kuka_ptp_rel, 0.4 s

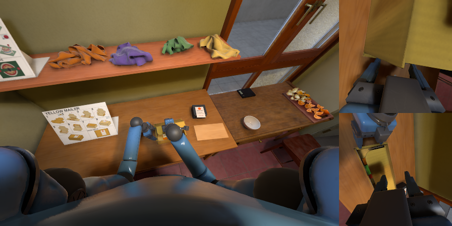R joints -39 -4 124 -17 -84 -67, 457 11 257, 63 14 -77, 75 17 64, 50. L joints -2 0 97 21 -91 -73, 459 120 97, 9 -37 -93, -97 -23 0, 80. Torso joints 819. Base. Head 0 56. Camera 102 0 913, 56 0 -83, 0 -100 0

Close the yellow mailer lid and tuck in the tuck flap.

R: PTP_REL {A1 -0.49, A2 -0.06, A3 0.30, A4 -0.28, A5 -0.36, A6 0.33}
L: PTP_REL {A1 0.03, A2 -0.06, A3 -0.10, A4 0.01, A5 0.13, A6 -0.08}
